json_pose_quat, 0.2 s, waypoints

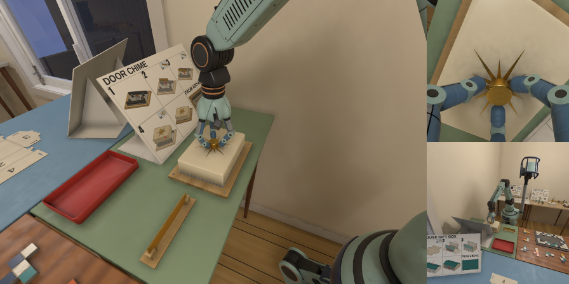R 448 -9 885, -1 1 -100, 95 31 0, 34, tips 0 -25 147, 21 12 147, -22 13 146. Base. Camera 133 328 1255, 53 -56 -63, -74 -68 -2
{"arm": {"position": [0.448, -0.009, 0.885], "rotation": [0.006, -0.586, -0.810, -0.001], "gripper": 0.034, "thumb": [0.000, -0.025, 0.147], "index": [0.021, 0.012, 0.147], "middle": [-0.022, 0.013, 0.146]}, "base": [0.000, 0.000, 0.000]}

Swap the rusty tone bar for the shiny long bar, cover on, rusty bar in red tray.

{"arm": {"position": [0.448, -0.009, 0.878], "rotation": [0.006, -0.586, -0.810, -0.002], "gripper": 0.026, "thumb": [0.000, -0.019, 0.147], "index": [0.016, 0.009, 0.147], "middle": [-0.018, 0.011, 0.146]}}
